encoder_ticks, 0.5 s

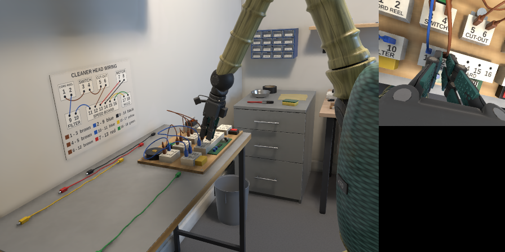R joints 163 8 -28 133 14 -11 -19, 538 -470 81, 28 -13 -95, -39 -92 1, 11. Torso joints 476. Camera 500 701 499, 9 -95 -31, -100 -7 -6
3906,2134,1731,3564,2207,1924,1835,11,476

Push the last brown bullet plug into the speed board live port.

3883,2151,1738,3568,2207,1959,1834,0,476
